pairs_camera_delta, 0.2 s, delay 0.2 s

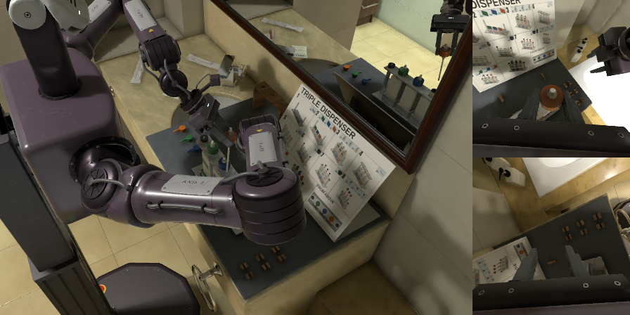R 123 147 1025, 29 69 67, -94 32 8, 46. L -18 -53 1081, 68 64 36, -14 60 -79, 35. Base. Camera 1080, 1 -68 -73

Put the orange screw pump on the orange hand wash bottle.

R: position x=+0 y=+0 z=-1 | L: position x=+21 y=+20 z=-12 rotation rx=+9.0 ry=+7.9 rz=+1.2 grip=-10 | base forward=+0 left=+0 turn_left=+0.0
